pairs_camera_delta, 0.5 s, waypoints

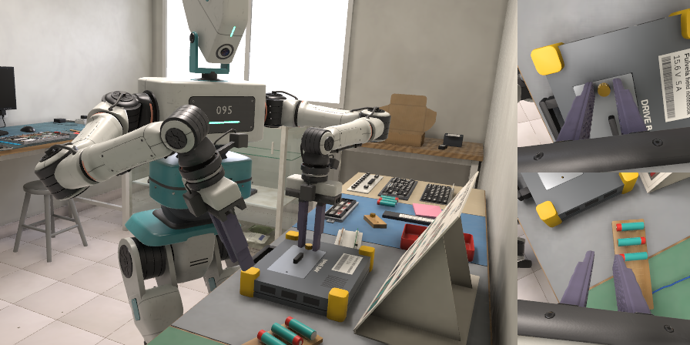R -32 152 829, 32 85 42, 51 23 -83, 28. L 126 178 1161, -5 97 23, 86 16 -48, 28. Base. Camera 492, 5 -97 -23

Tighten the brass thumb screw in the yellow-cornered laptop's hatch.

R: position x=+0 y=+0 z=+0 | L: position x=+0 y=+0 z=+0 rotation rx=+2.4 ry=-45.7 rz=-10.8 | base forward=+0 left=+0 turn_left=+0.0
